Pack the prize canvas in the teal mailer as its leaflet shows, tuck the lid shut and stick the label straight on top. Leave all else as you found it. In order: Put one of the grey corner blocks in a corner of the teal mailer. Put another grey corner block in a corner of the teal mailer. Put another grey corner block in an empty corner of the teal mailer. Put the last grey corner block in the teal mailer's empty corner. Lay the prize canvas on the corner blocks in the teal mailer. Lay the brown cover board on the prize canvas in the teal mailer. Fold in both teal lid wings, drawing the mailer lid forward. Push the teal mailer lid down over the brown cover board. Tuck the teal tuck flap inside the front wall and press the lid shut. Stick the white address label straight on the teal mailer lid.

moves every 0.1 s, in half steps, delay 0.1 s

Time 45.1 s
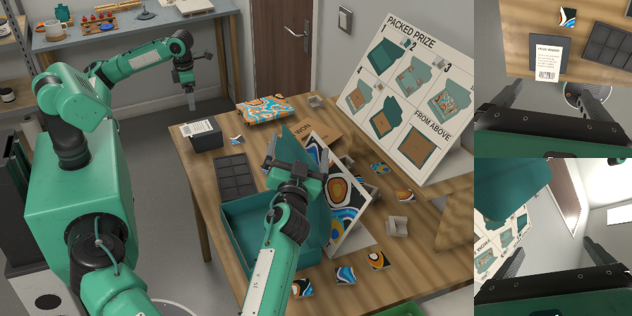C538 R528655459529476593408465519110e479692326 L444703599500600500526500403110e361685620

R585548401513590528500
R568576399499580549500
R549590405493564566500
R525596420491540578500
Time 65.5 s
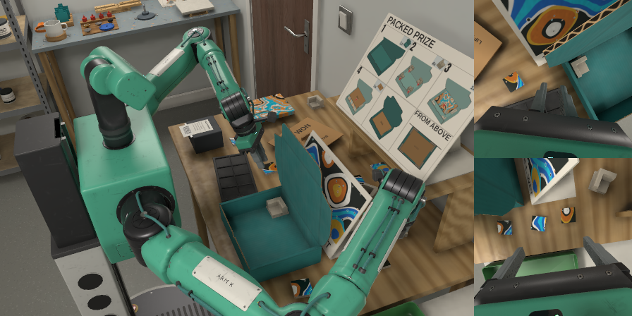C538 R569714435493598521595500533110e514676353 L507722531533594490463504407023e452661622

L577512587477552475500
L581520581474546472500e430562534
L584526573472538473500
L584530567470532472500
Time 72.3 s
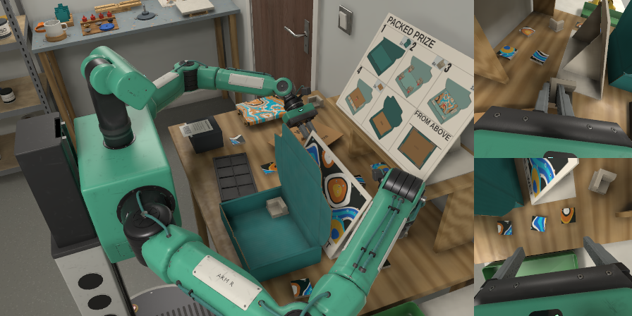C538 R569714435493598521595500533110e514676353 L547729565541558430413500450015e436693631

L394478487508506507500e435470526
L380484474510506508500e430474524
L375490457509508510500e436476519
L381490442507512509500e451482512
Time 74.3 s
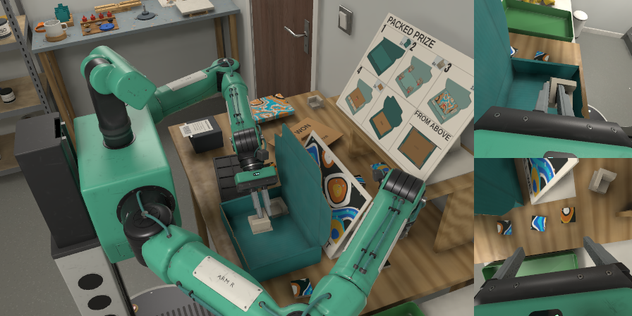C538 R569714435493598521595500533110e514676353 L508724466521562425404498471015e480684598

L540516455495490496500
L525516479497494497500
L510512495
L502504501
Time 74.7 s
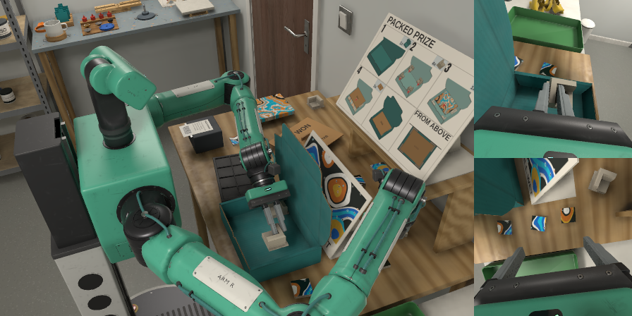C538 R569714435493598521595500533110e514676353 L514727459526560424406500467015e484689592

hold
hold
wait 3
L499498504
hold
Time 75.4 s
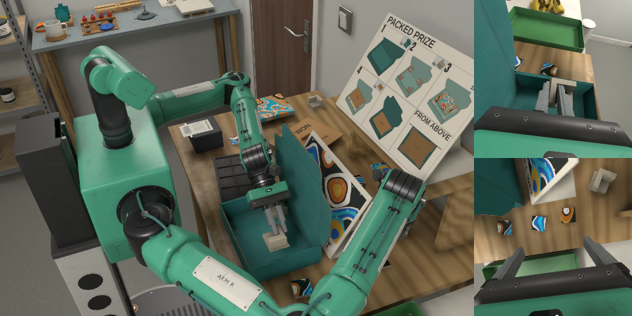C538 R569714435493598521595500533110e514676353 L514727459526560424406500467015e484690592

hold
hold
L503524497e503512492
L506550494e503528492
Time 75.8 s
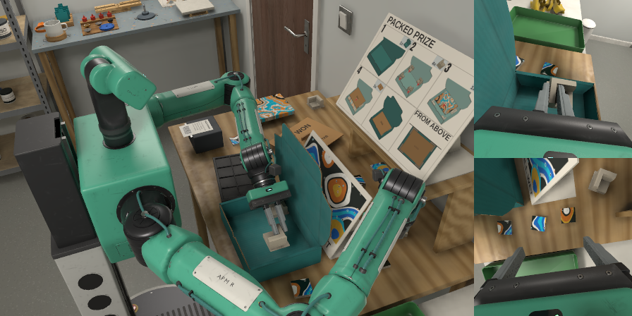C538 R569714435493598521595500533110e514676353 L515729460526560425406500467015e484690592

L508564495500498500500
L508562496
L506554496
L501546496
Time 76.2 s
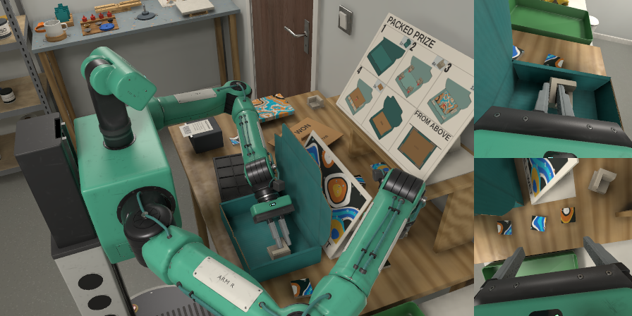C538 R569714435493598521595500533110e514676353 L517742458527560425406500466015e484700590

L498528499
L497508501
hold
hold
hold
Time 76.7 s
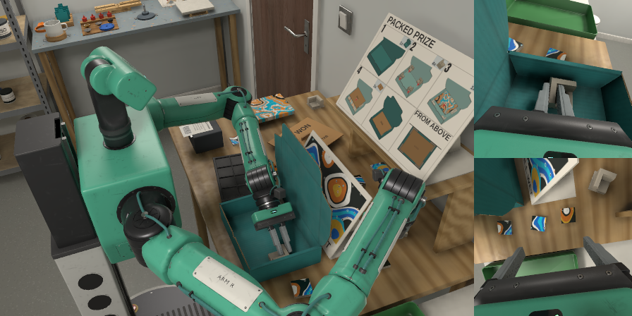C538 R569714435493598521595500533110e514676353 L517746458527560425406500466015e484702589

L497498501500500500510
L497498501500500500508
hold
hold
L497494501
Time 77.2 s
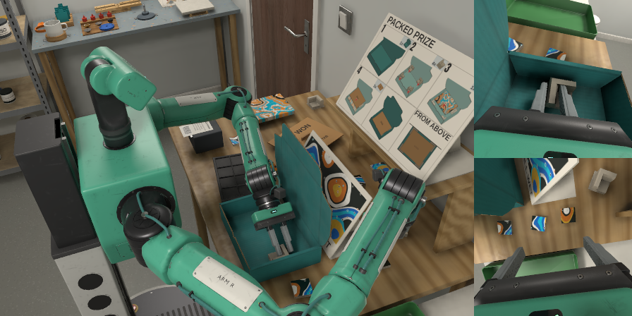C538 R569714435493598521595500533110e514677353 L517746458527560425406500466023e484702589

L497478501
L495460502
L486462497
L474478490
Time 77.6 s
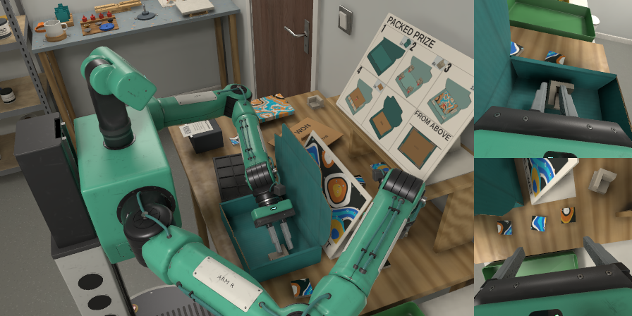C538 R569714435493598521595500533110e514677353 L517742458527560425406500466023e484700590

L465494485
L463508485
L474528489
L489538494e496528492
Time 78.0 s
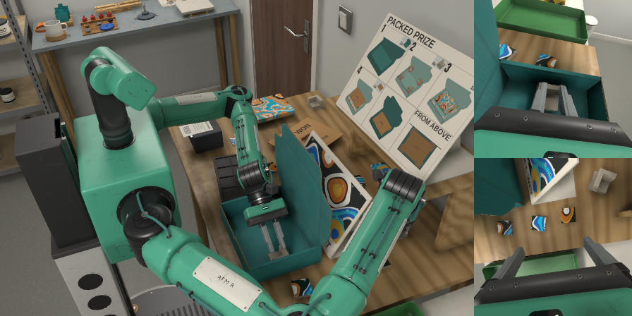C538 R569714435493598521595500533110e514677353 L511740455527560425406500466023e484702588

L496528499e497516497
Le498506499
hold
hold
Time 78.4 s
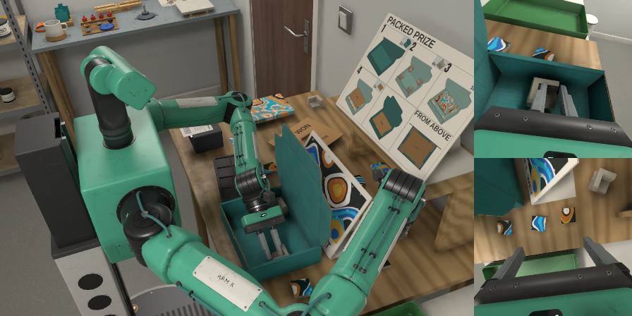C538 R569714435493598521595500533110e514676353 L510746455527560425406500466023e484706587

L508502503500500500540
L518502504500500500540
L524500504500500500540
L524498504500500500540
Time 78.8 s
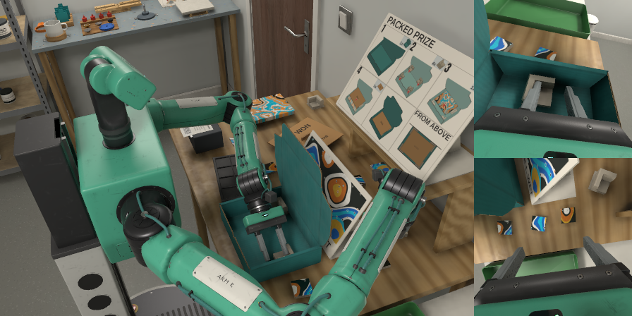C538 R569714435493598521595500533110e514676353 L512746455527560425406500466055e484706587

L521498506500500500530
L521498506
L515498501
L508498496e506490494
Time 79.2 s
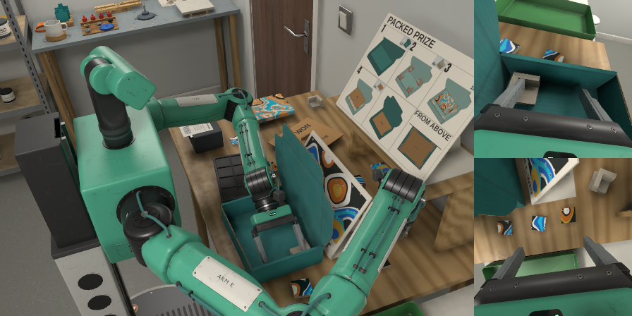C538 R569714435493598521595500533110e514676353 L518746456527560425406500466103e485703587

L501500496e506490496
L498498499e503494497
L485486505e497494508
L475474510e495488513
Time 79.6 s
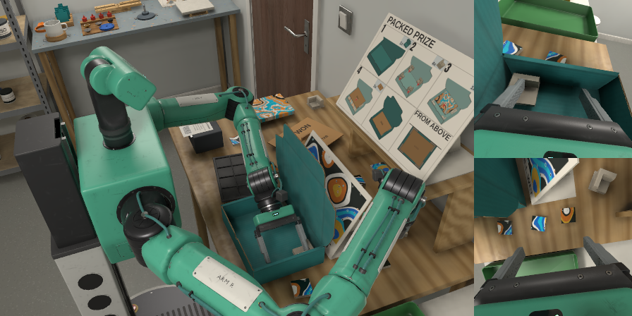C538 R569714435493598521595500533110e514676353 L518746455527560425406500466103e485702587

L480478510
hold
hold
hold
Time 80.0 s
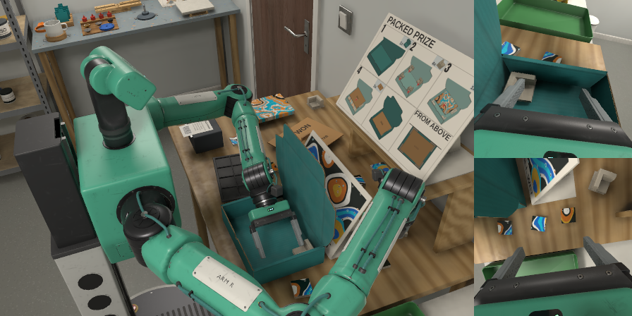C538 R569714435493598521595500533110e514676353 L515742457527560425406500466103e485700589

hold
L496498501
hold
L496498499
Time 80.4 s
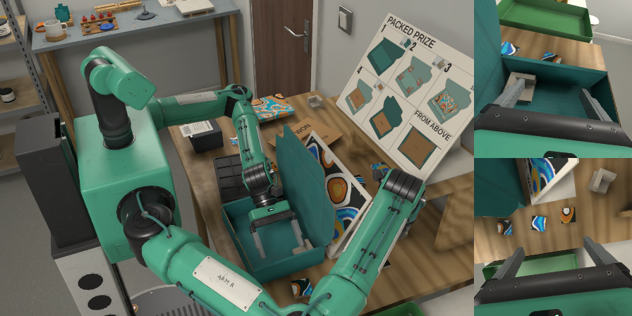C538 R569714435493598521595500533110e514676353 L515743457527560425406500466103e485700588

hold
hold
hold
L503512497500496500500
L511522493500492500500
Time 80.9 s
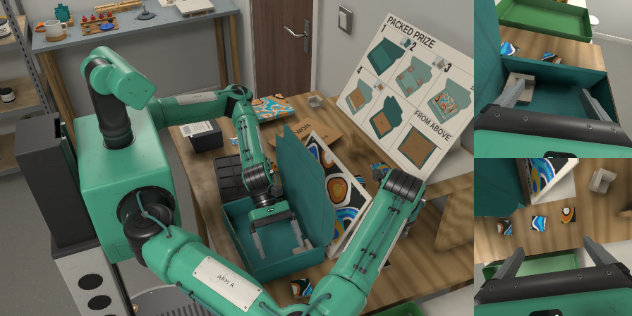C538 R569714435493598521595500533110e514676353 L515743456527560425406500466103e485702588

L520518499500492500500
L524506504
L517500506
L503496503
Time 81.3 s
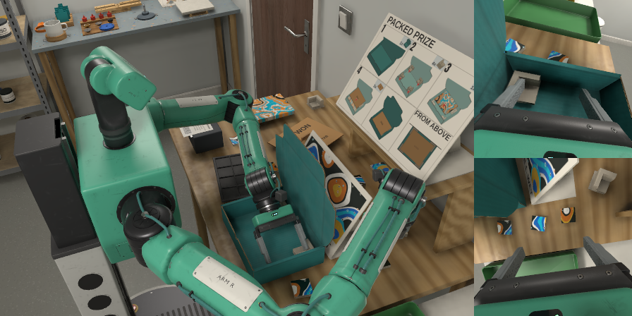C538 R569714435493598521595500533110e514676353 L520746456530560426407500462103e485704587

L485480505
L475466506
L479474505
hold
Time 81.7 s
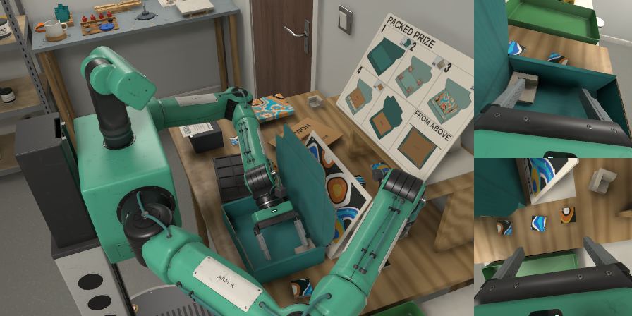C538 R569714435493598521595500533110e514676353 L517742457530560426407500462103e484702588

hold
hold
hold
L484486520506496502460
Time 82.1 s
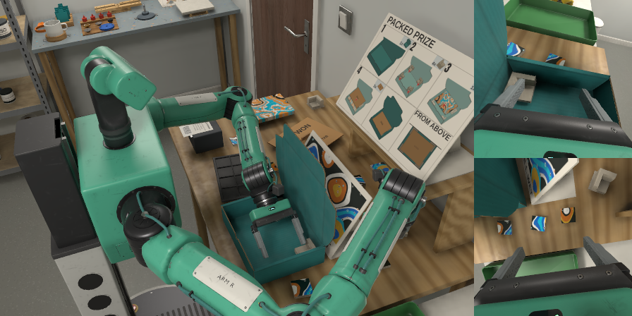C538 R569714435493598521595500533110e514676353 L517742457530560426407500462103e484702588

L472472541512490507460
L462458565519484511460e492436529
L454450581526478516470
L452444597527474518500
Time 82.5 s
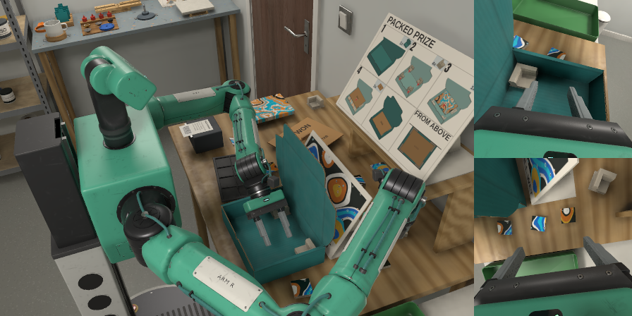C538 R569714435493598521595500533110e514676353 L512737465532567433410499456048e483695593

L454446609527474520500
L459448619526474522500e452416563
L467454622522472521500e440426566
L478460626518472519500e426438569
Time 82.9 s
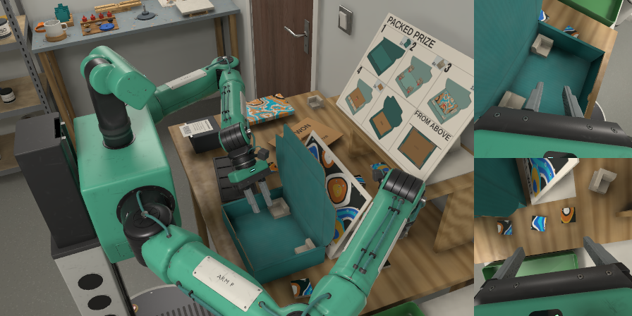C538 R569714435493598521595500533110e514676353 L503726487532583454421496439036e476677604

L487468629517474517500e420460569
L497476631514474516500e414480567
L507484632510474512500e409492565
L518492632507476509500e407500558
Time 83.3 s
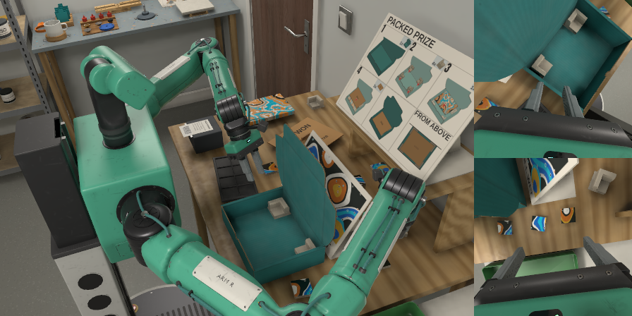C538 R569714435493598521595500533110e514676353 L500719513529591470435495424036e459668619

L526498628506478506500
L535504627505478504500
L541510623504478501500
L547514623503480499500
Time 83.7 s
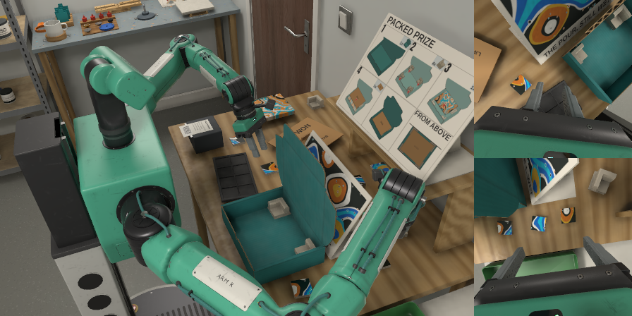C538 R569714435493598521595500533110e514676353 L505718540528593478449495414036e439670630

L548516621503480499500e446512521
L548516620503478499500
L548514620503478499500
L548516620503476499500
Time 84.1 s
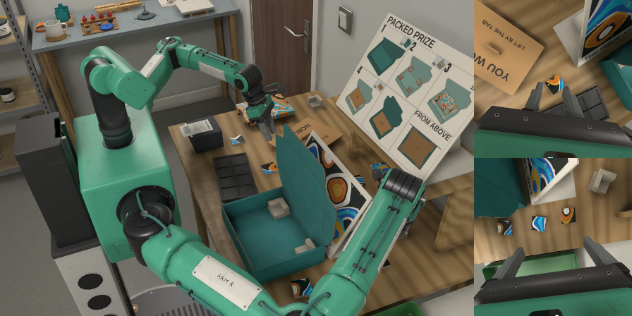C538 R569714435493598521595500533110e514676353 L517722570532594485464497407036e425674636

L548514620503476499500
L550514620503474499500
L551514618503474499500e504506499
L551516618503474499500e514502497
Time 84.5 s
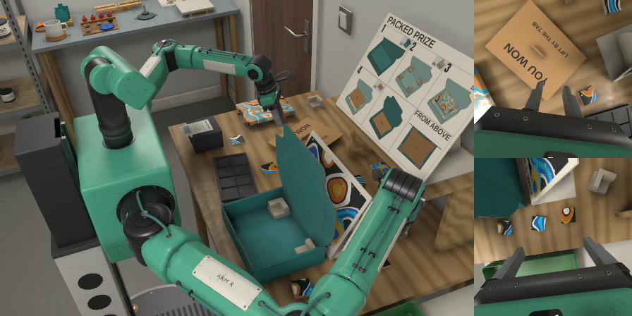C538 R569714435493598521595500533110e514676353 L526725592534594490479497402036e423676636

L551516618502470501500e524502494
L550514616502468501500e531506492
L553512617504468501500e543506488
L553514619504466501500e550502484
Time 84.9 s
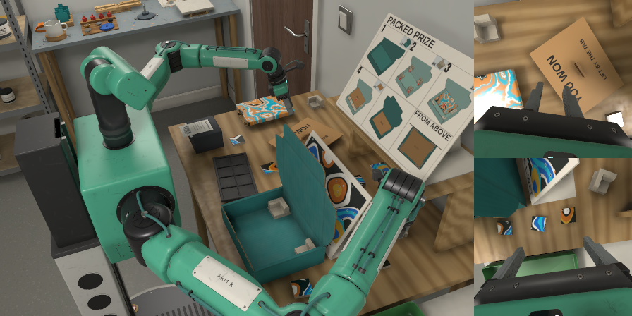C538 R569714435493598521595500533110e514676353 L538729621534594499503498400036e428677635

L554514615501466503500e559504479
L553510613501466503500e567502473
L550506603502470501500
L542498583502476501500
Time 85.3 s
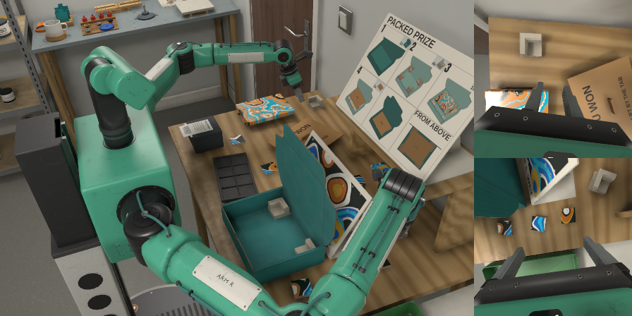C538 R569714435493598520595500533110e514677353 L548732646530595507527499404036e441678630

L535492562502484501500
L529498538503492499500
L524506521
L514506509
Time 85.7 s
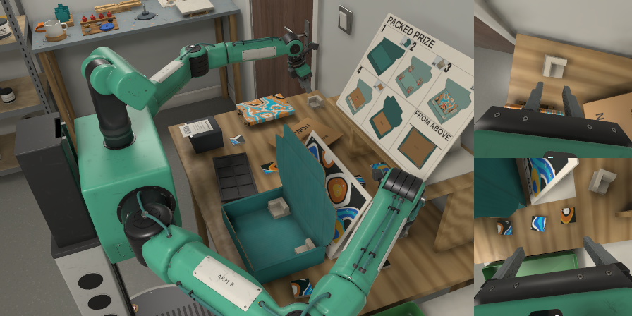C538 R569714435493598520595500533110e514677353 L555732658529595511536500407036e449678626

hold
hold
hold
hold
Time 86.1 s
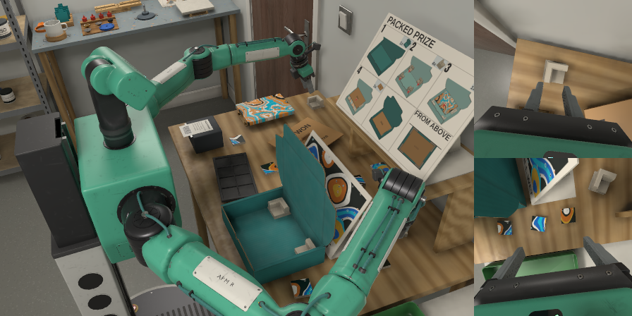C538 R569714435493598520595500533110e514677353 L557733659529595511536500407036e451679625

L499498497
L501498496
hold
hold
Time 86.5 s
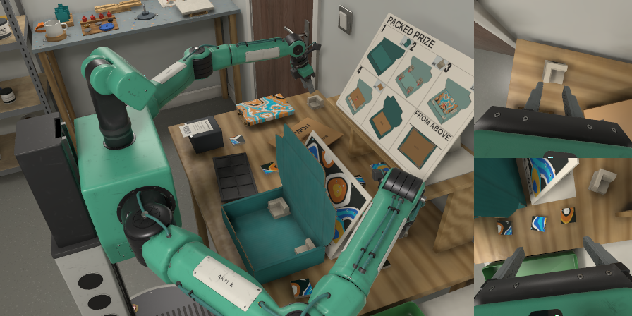C538 R569714435493598520595500533110e514677353 L557733658529595511536500407036e452679624

hold
L497502514
L497508525499500502500
L503524520
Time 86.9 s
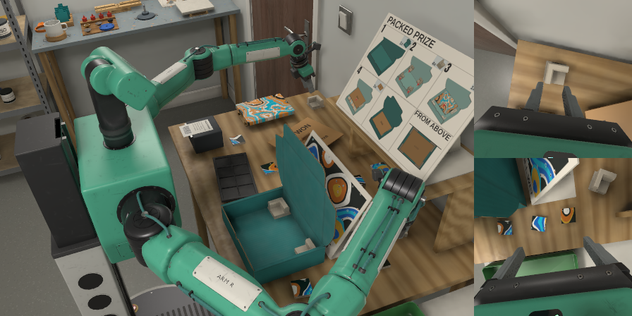C538 R569714435493598521595500533110e514677353 L557734661529595511536500407036e452679624

L511538510
L512548507
L513548505
L511544504
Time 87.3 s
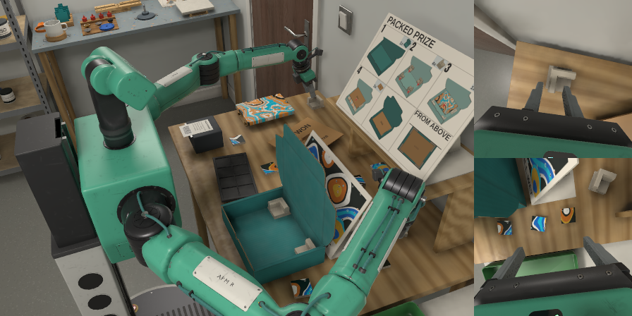C538 R569714435493598520595500533110e514677353 L560742663528595511536500407036e458684621

L508536501
L504520499
hold
hold
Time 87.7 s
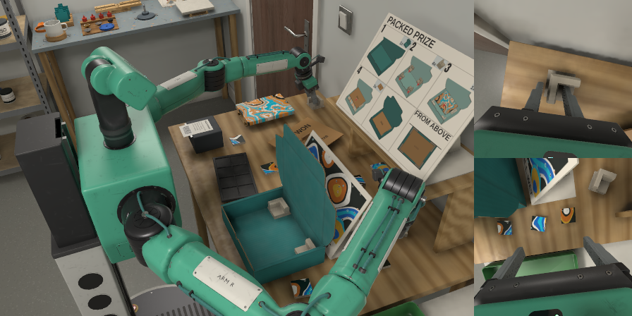C538 R569714435493598520595500533110e514677353 L562749664528595511536500407036e462688617

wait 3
L496498499
hold
hold
L496496499500500500464
hold
hold
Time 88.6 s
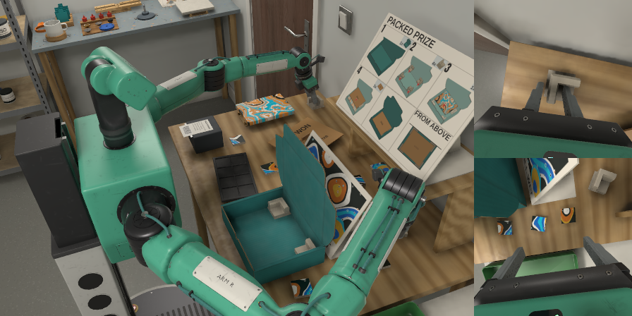C538 R569714435493598520595500533110e514677353 L562749664528595511536500407016e462688617

L496498499
L496488499
L496468499
L493462491501506498500e488478509
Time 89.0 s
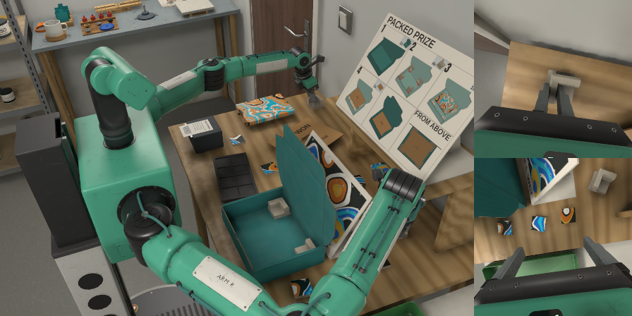C538 R569714435493598520595500533110e514677353 L562747664528595511536500407015e462687617

L485472476501514498500
L476482455501528498500
L468480435501542498500
L462474416501556498500
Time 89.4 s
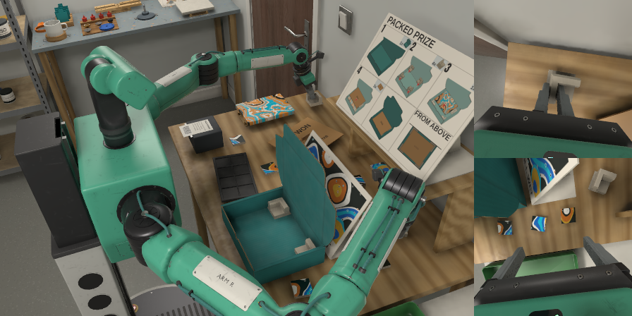C538 R569714435493598521595500533110e514676353 L559742657531595508522501402015e451683625

L455466401501566498500
L450464392500570500500e447488528
L446466391501570503500e457486519
L445470389502570505500e466488513
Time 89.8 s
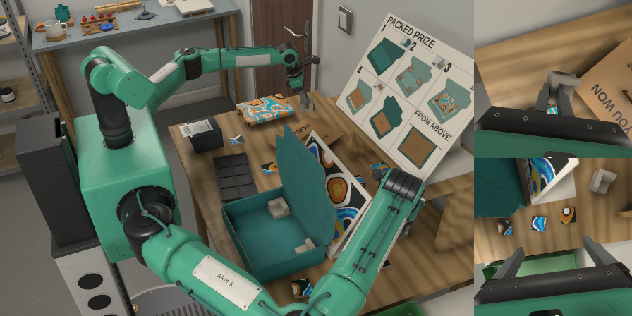C538 R569714435493598521595500533110e514676353 L549735637532595494475503403015e438681632

L442478390504566506500
L442480390502566505500
L444480390499566504500
L447480394497564503500
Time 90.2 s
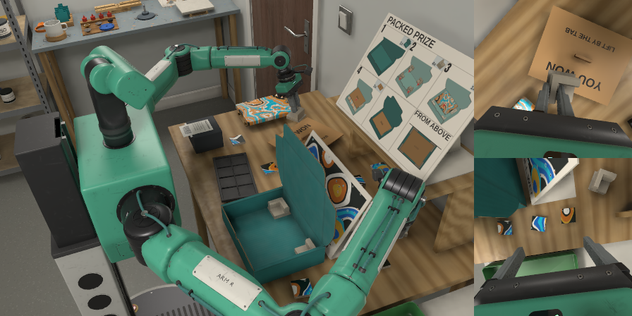C538 R569714435493598521595500533110e514676353 L539732616525596485438504422015e433680633

L452484404495558502500e503498499
L459486419493548502500e505494498
L469488438495536502500e512498496
L479492463495522502500
